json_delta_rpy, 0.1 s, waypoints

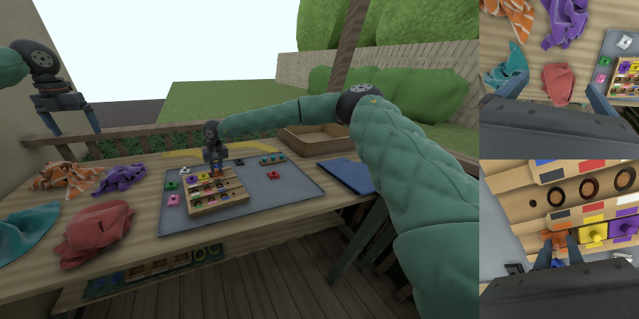R 784 -3 857, 0 0 -100, -24 97 0, 27. L 739 452 1107, 0 0 -100, 0 -100 0, 110. Camera 146 -11 1314, 84 -14 -53, -16 -99 0

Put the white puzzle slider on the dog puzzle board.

{"right": {"position": {"x": -3.7, "y": 13.0, "z": 0.2}, "rotation": {"roll": -0.1, "pitch": -0.1, "yaw": -0.4}}, "left": {"position": {"x": -0.1, "y": -0.4, "z": 0.2}, "rotation": {"roll": 0.1, "pitch": -0.1, "yaw": 0.0}}}
